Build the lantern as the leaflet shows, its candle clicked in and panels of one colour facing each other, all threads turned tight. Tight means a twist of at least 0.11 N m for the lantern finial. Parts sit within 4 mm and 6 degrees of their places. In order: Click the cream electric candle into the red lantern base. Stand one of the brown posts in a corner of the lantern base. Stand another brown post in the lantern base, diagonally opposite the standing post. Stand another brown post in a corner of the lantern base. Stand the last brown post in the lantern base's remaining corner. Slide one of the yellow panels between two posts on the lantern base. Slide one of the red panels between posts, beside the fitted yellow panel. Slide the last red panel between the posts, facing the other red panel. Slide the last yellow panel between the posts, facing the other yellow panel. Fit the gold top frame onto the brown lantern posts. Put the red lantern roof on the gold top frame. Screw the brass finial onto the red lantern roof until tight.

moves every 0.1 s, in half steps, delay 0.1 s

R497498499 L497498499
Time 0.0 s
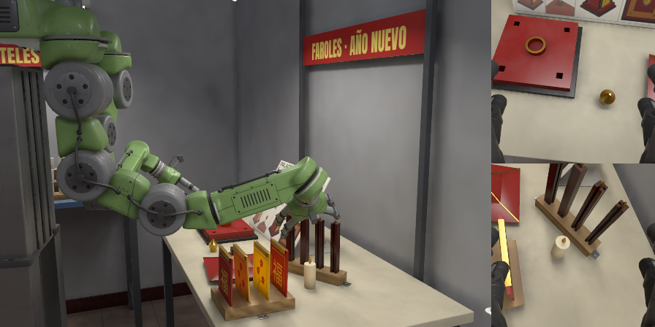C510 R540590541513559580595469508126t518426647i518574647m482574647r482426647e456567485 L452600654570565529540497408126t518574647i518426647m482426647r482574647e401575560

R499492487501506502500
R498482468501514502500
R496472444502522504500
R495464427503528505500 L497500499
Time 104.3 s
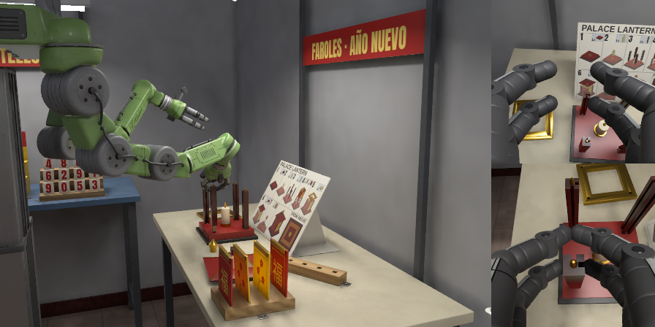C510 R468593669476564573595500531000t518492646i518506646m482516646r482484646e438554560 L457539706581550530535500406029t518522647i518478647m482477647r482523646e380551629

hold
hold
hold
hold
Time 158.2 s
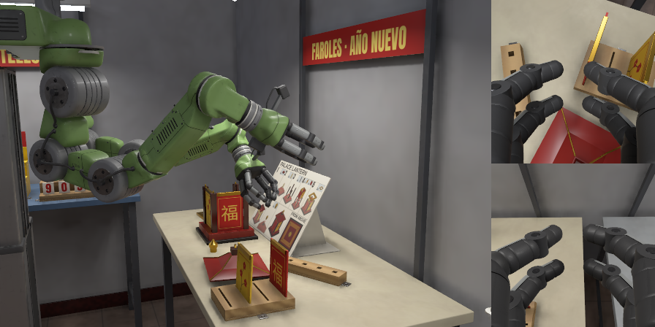C510 R535539495581550530535500406017t518483647i518517646m482517646r482483647e427553502 L514586573538573444419497442017t518517647i518483647m482483647r482517647e413556608

L527504410495536498500
L523510421495532498500
L517518437496524497500
L512526455499514498500
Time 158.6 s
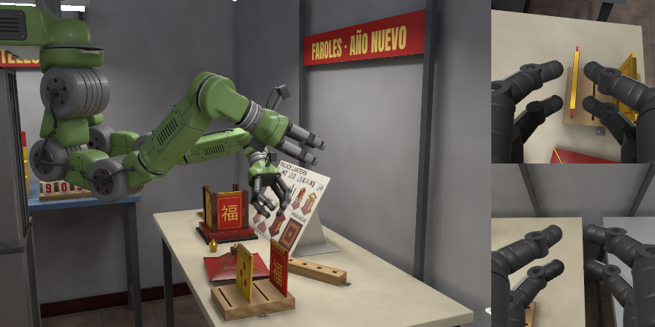C510 R535539495581550530535500406017t518483647i518517646m482517646r482483647e427553502 L520588555523571433407496464017t518517647i518483647m482483647r482517647e427550603

L507526472
L501516488
hold
hold
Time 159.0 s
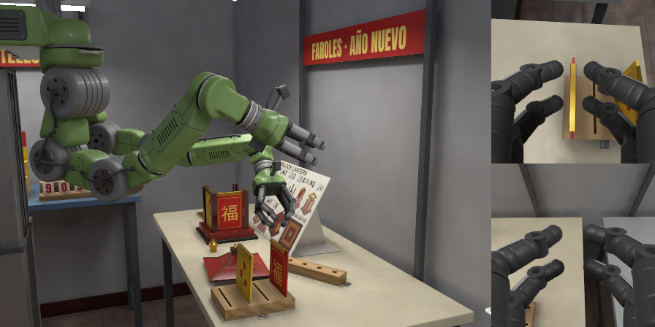C510 R535539495581550530535500406017t518483647i518517646m482517646r482483647e427553503 L521593549520571433405496468017t518517647i518483647m482483647r482517647e432548600

hold
hold
hold
L499518494
L500538487
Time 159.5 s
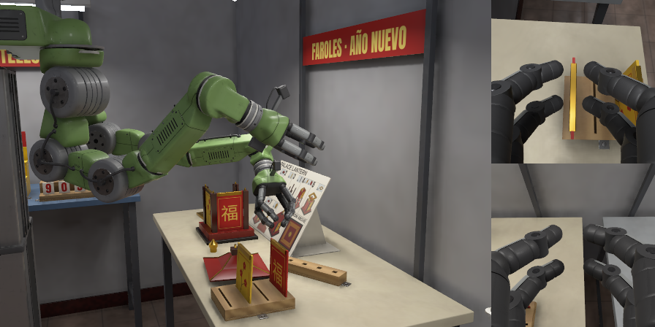C510 R535539495581550530535500406017t518483647i518517646m482517646r482483647e427553502 L521593549521571433406496467017t518517647i518483647m482483647r482517647e431548600

L499550483
L500548485
L500540487497498499500
L500530491
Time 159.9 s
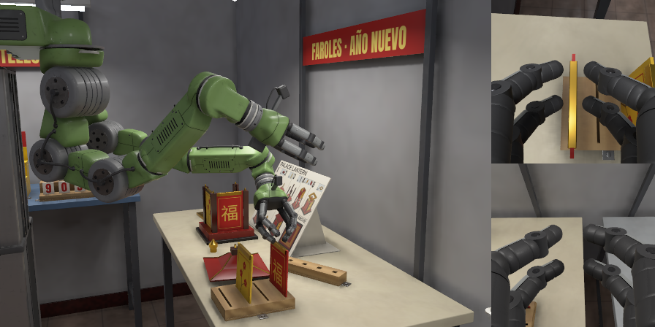C510 R535539495581550530535500406017t518483647i518517646m482517646r482483647e427553502 L522603545520571432406496467017t518517647i518483647m482483647r482517647e433550598

L498514496
hold
hold
Lt500497500i500503500m500503500r500497500
Lt500495500i500505500m500505500r500495500
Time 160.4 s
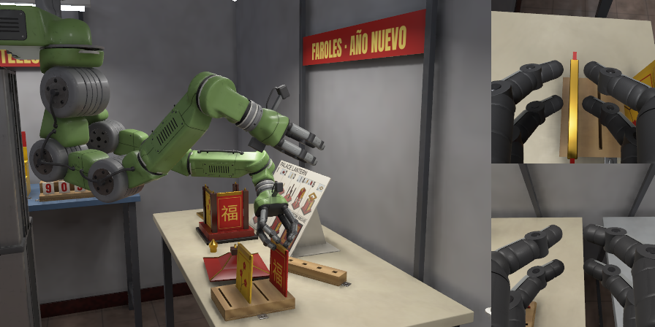C510 R535539495581550530535500406017t518483647i518517646m482517646r482483647e427553503 L522606544521570432406496467017t518517647i518483647m482483647r482517647e433551597

Lt500495500i500505500m500505500r500495500
Lt500495500i500506500m500505500r500494500
Lt500495500i500506500m500505500r500494500
Lt500495500i500506500m500505500r500494500
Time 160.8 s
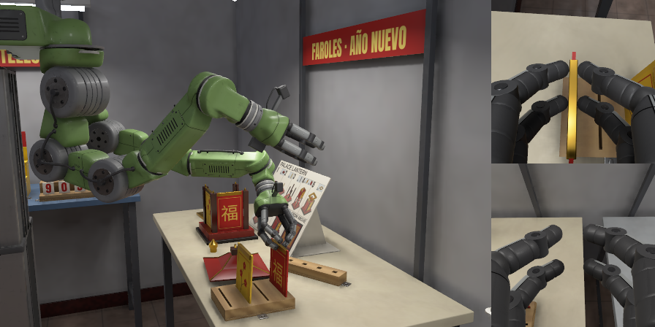C510 R535539495581550530535500406017t518483647i518517646m482517646r482483647e427553503 L522606544521570432406496467005t518510647i518489647m482488647r482512647e433551597

Lt500495500i500506500m500501500r500499500
Lt500498499i500504498m500506497r500494497
Lt500492495i500513493m500516492r500484492
L498492501t500490494i500515491m500519491r500481491
L498482501t500498499i500504498m500508497r500492497
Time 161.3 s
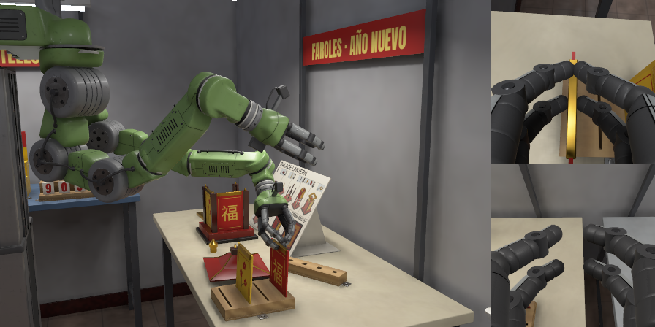C510 R535539495581550530535500406017t518483647i518517646m482517646r482483647e427553503 L522606544521570432406496467000t518506646i518494646m482489647r482510647e433551597

L498472501t500500499i500502499m500506498r500494498
L496466502i500502499
L498460501t500499499
L498464501i500502499
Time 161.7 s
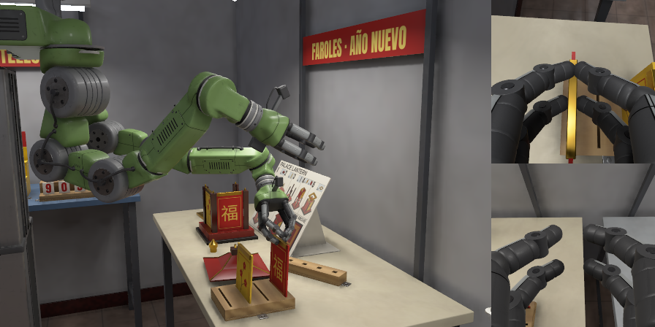C510 R535539495581550530535500406017t518483647i518517646m482517646r482483647e427553503 L523602544521570432406496467000t518507646i518494646m482489647r482510647e433550597

L498478501
hold
hold
L496498502t500498500i500503499
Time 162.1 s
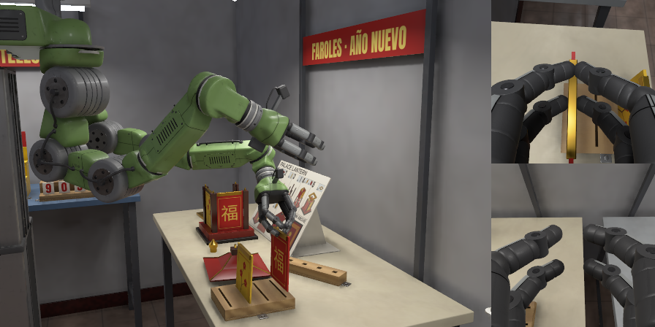C510 R535539495581550530535500406017t518483647i518517646m482517646r482483647e427553503 L523597544521570432406496467000t518508646i518494646m482489647r482510647e433548597

hold
hold
L493476514t500498499
L489456529500498500500
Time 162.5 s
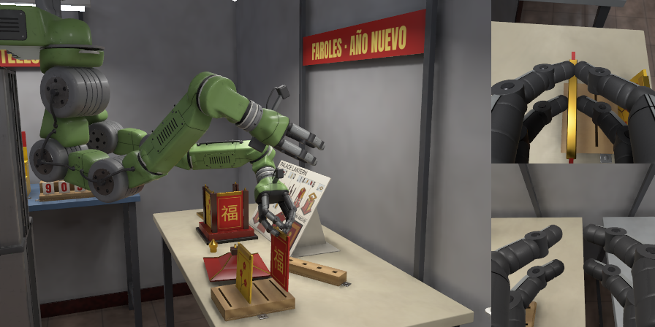C510 R535539495581550530535500406017t518483647i518517646m482517646r482483647e427553503 L523597544521570432406496467000t518507646i518494646m482489647r482510647e433548597

L482446552502490499500
L474450572502480499500
L468454588500474500500
L467458595500472500500
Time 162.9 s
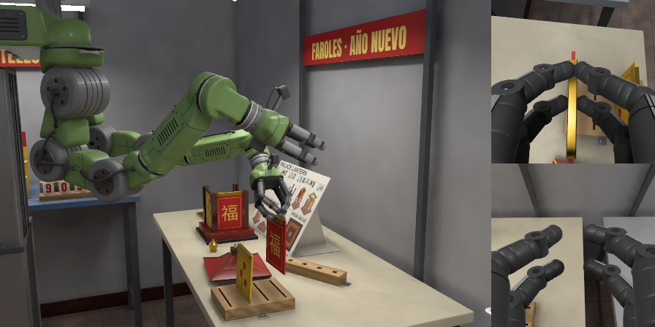C510 R535539495581550530535500406017t518483647i518517646m482517646r482483647e427553503 L520587554527571434409497460000t518507646i518494646m482489647r482510647e426550602

L466460597500472500500
L469462598500472500500
L469464598500472500500
L469466598500470500500
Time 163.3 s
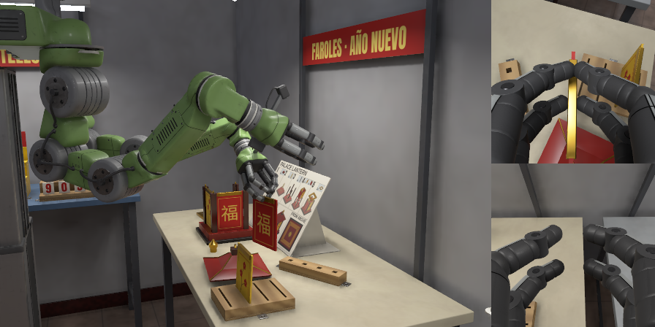C510 R535539495581550530535500406017t518483647i518517646m482517646r482483647e427553502 L514579575540570441419497441000t518507646i518494646m482489647r482510647e414553608

L467466599500470500500
L467466599500472500500
L467466599503472501500
L467466599503470501500
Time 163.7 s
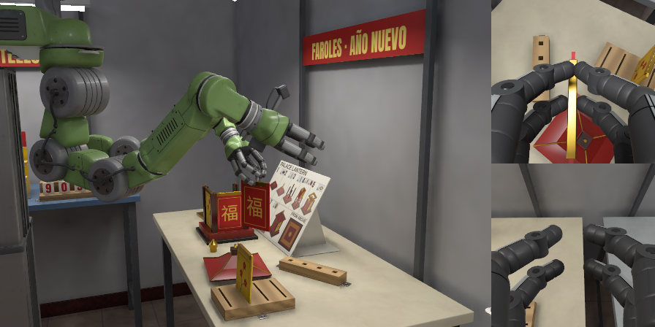C510 R535539495581550530535500406017t518483647i518517646m482517646r482483647e427553502 L508572596552570451433497426000t518507646i518494646m482489647r482510647e404554613

L469468598500470500500
L469468598500472500500
L467468599503472501500
L467468599503470501500
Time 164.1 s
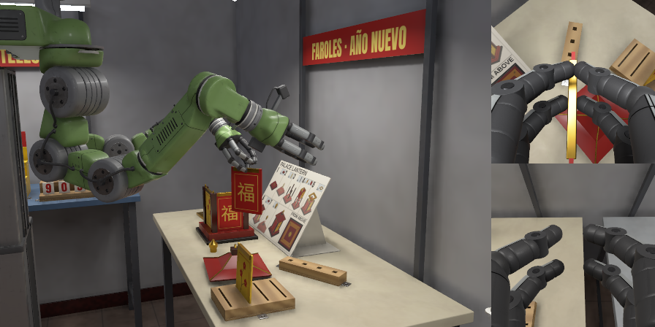C510 R535539495581550530535500406017t518483647i518517646m482517646r482483647e427553502 L501565617561570463451498413000t518507646i518494646m482489647r482510647e397553616

L469468598500470500500
L469466598502470499500
L469468598502470499500
L468470597501472502500
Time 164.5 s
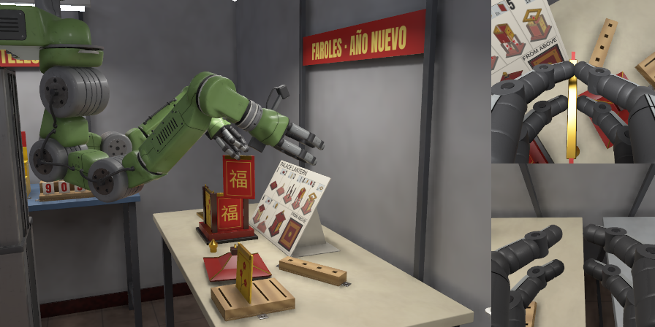C510 R535539495581550530535500406017t518483647i518517646m482517646r482483647e427553502 L495558638567571478470498404000t518507646i518494646m482489647r482510647e393550619

L468470597501472502500
L469472598502470499500
L469478600502470499500
L469482600503470501500
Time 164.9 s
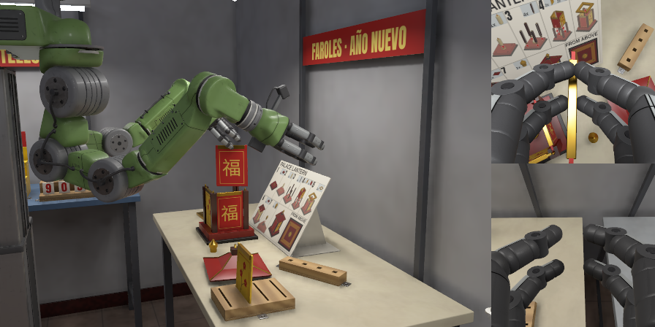C510 R535539495581550530535500406017t518483647i518517646m482517646r482483647e427553502 L489552660570571493491498400000t518507646i518494646m482489647r482510647e392547624

L469486598503470501500
L467492599502470499500
L468498597502472499500
L471502593502474499500
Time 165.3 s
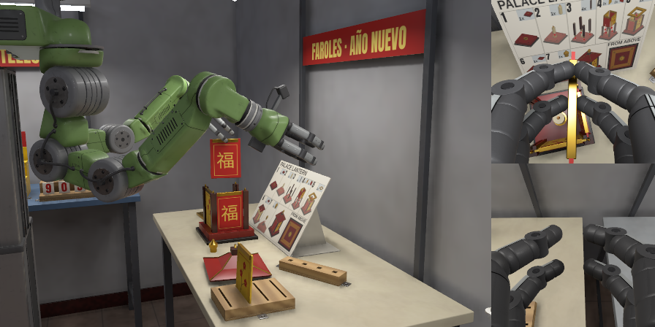C510 R535539495581550530535500406017t518483647i518517646m482517646r482483647e427553502 L482549682570571508513499401000t518507646i518494646m482489647r482510647e392545629

L475514580503476501500
L479522563503480501500
L485530540
R497498499 L492530521500496500500
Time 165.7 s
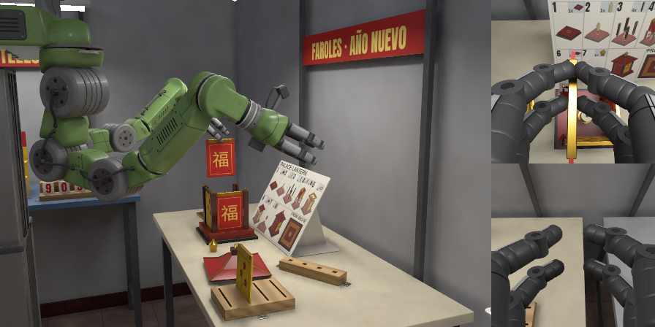C510 R535539495581550530535500406017t518483647i518517646m482517646r482483647e427553502 L477552699567571520529500404000t518507646i518494646m482489647r482510647e392545634

L496520506
hold
hold
hold
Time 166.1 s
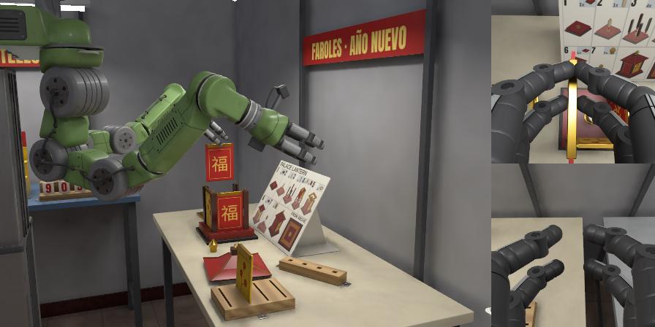C510 R535539496581550530535500406017t518483647i518517646m482517646r482483647e427553502 L476557702567571521531500405000t518507646i518494646m482489647r482510647e392547635

hold
hold
hold
hold
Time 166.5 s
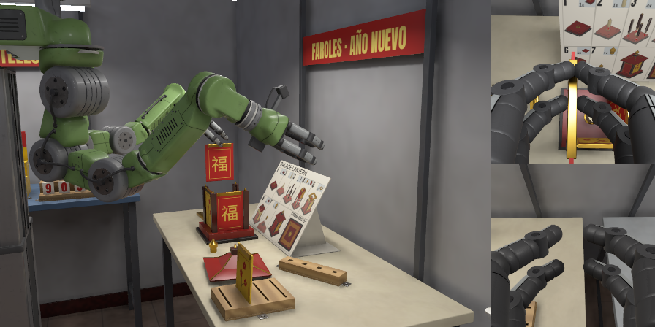C510 R535539495581550530535500406017t518483647i518517646m482517646r482483647e427553502 L476557702567571522531500405000t518507646i518494646m482489647r482510647e392547635

hold
hold
hold
hold
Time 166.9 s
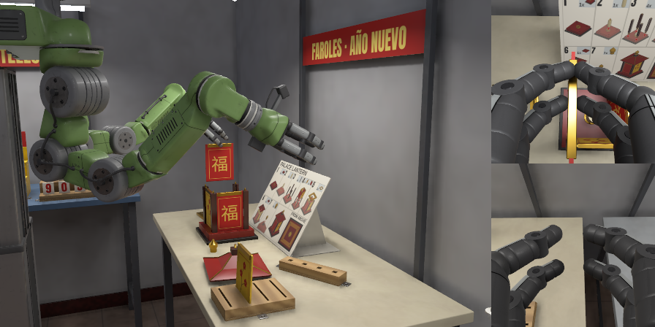C510 R535539495581550530535500406017t518483647i518517646m482517646r482483647e427553502 L476557702567571522531500405000t518507646i518494646m482489647r482510647e392547635

hold
hold
hold
hold
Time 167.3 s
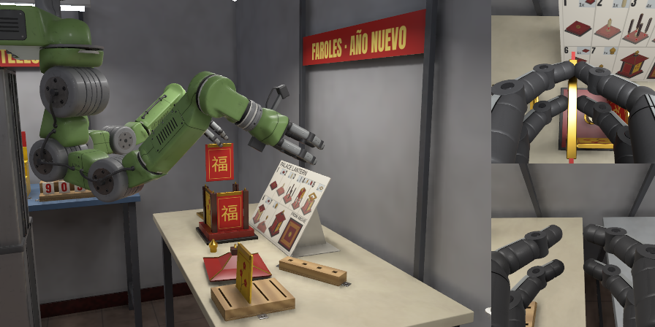C510 R535539495581550530535500406017t518483647i518517646m482517646r482483647e427553502 L476557702567571522531500405000t518507646i518494646m482489647r482510647e392547635

L499504498
L502510499
Re502498499 L500514500e503518501
L499512498
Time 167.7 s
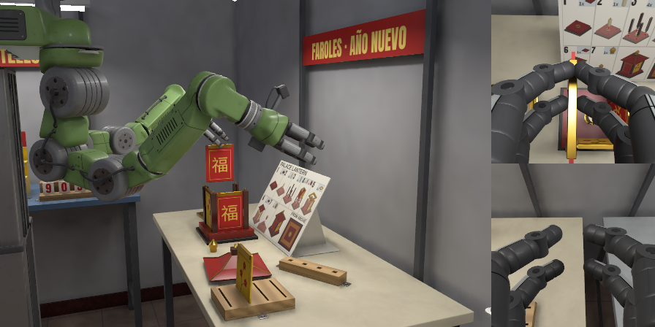C510 R535539495581550530535500406017t518483647i518517646m482517646r482483647e427553502 L477558702567571522531500405000t518507646i518494646m482489647r482510647e392547634

L497510499
L497504499
hold
hold
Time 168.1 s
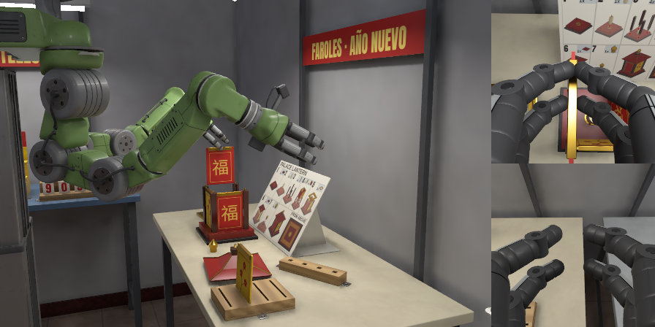C510 R535539496581550530535500406017t518483647i518517646m482517646r482483647e427553503 L477560702567571522531500405000t518507646i518494646m482489647r482510647e392550635

hold
hold
hold
hold
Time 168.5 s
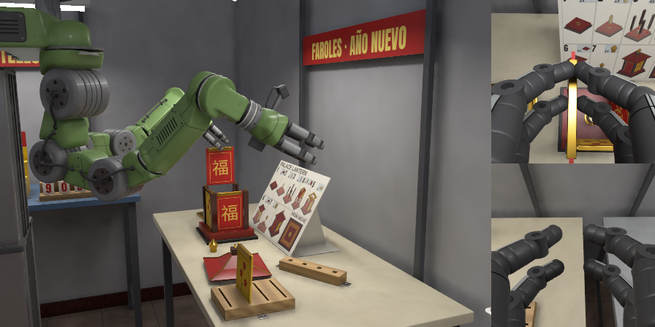C510 R535539495581550530535500406017t518483647i518517646m482517646r482483647e427553503 L477560702567571522531500405000t518507646i518494646m482489647r482510647e392550634

hold
hold
L497500499
L497502499
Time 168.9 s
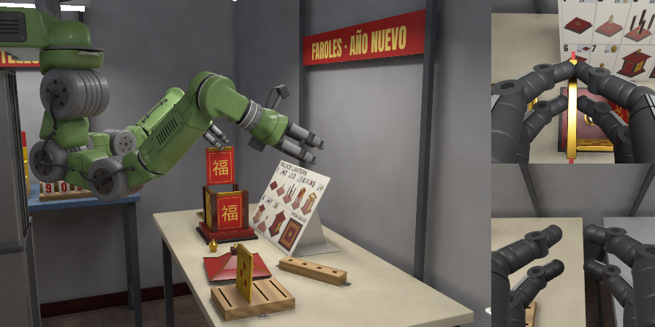C510 R535539495581550530535500406017t518483647i518517646m482517646r482483647e427553503 L477560702567571522531500405000t518507646i518494646m482489647r482510647e392550634

L497504499
L497506499
L497508499
L497510499
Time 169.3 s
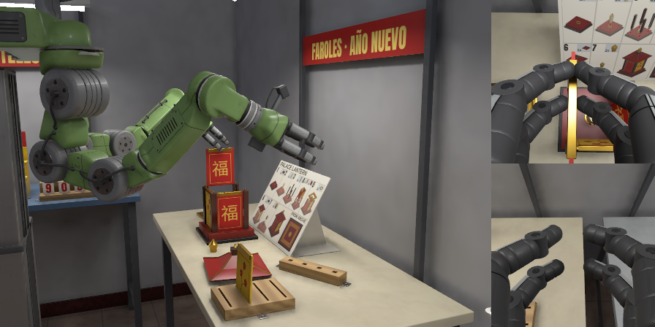C510 R535539495581550530535500406017t518483647i518517646m482517646r482483647e427553503 L477562702567571522531500405000t518507646i518494646m482489647r482510647e391550634

L499512498
L499514498
L497508499
hold
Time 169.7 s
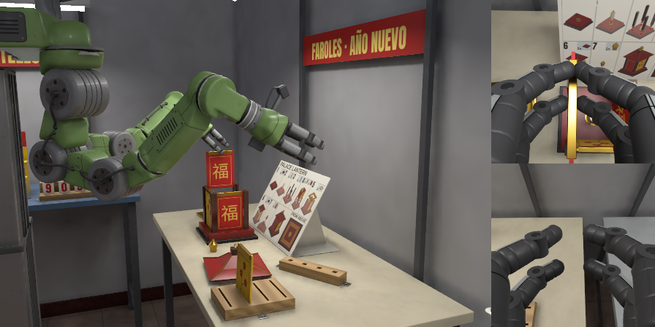C510 R535539495581550530535500406017t518483647i518517646m482517646r482483647e427553503 L477564702567571522531500405000t518507646i518494646m482489647r482510647e391551634

L497498499
hold
Re495492503 L497500499e497492495
L497516499e494498492
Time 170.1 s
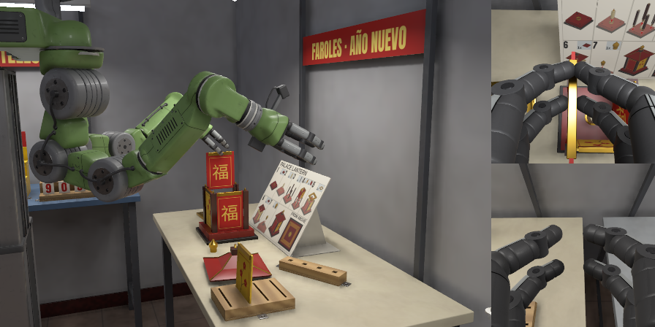C510 R535539495581550530535500406017t518483647i518517646m482517646r482483647e427553503 L477565702567571522531500405000t518507646i518494646m482489647r482510647e391552634

Re498494501 L497532499e494514492
L497552499
L497558499
L497564499501500497500
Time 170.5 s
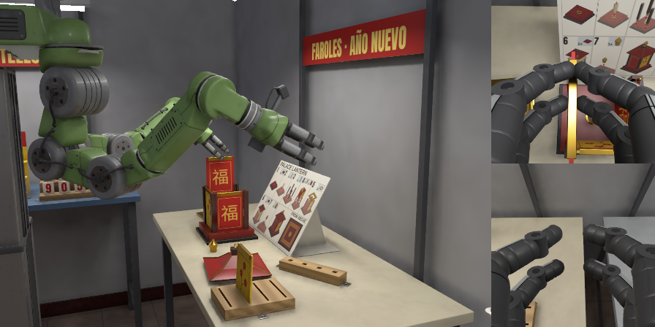C510 R535539495581550530535500406017t518483647i518517646m482517646r482483647e426552503 L477571702567571521531500405000t518507646i518494646m482489647r482510647e390554632

L497566499
L497566499
L497560499
L497552499
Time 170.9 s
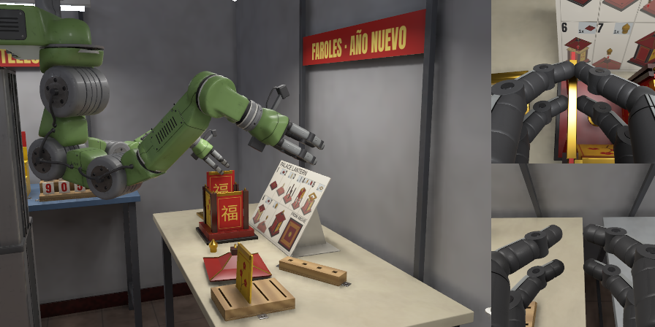C510 R535539495581550530535500406017t518483647i518517646m482517646r482483647e426552503 L477586702567571522531500405000t518507646i518494646m482489647r482510647e388559630

L497544499
L497534499
L497528499
L497518499
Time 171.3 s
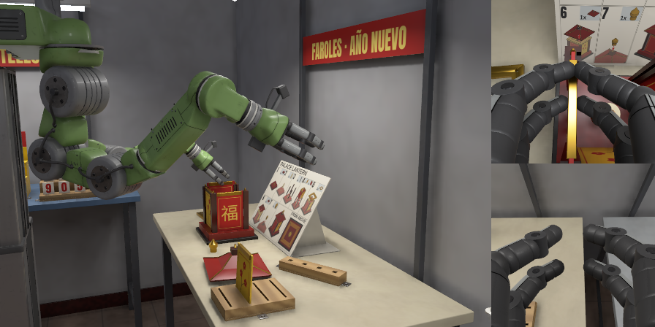C510 R535539495581550530535500406017t518483647i518517646m482517646r482483647e426552503 L477596702568571522531500405000t518507646i518494646m482489647r482510647e387563629

L497512499
L497506499
hold
hold
